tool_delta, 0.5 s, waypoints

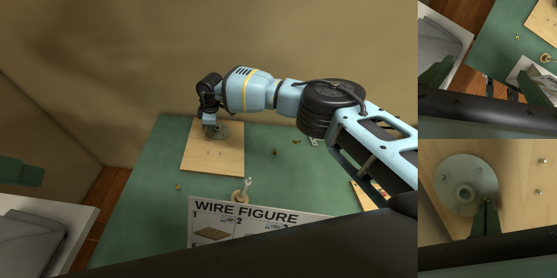R 3 493 431, -1 100 0, -8 0 -100, 2. L -249 152 59, -5 97 25, 98 1 17, 110. Base. Head -10 52. Camera 533, 0 79 62, 100 0 0

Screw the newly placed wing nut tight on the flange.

R500500500500500496515 L500500500 B500500500
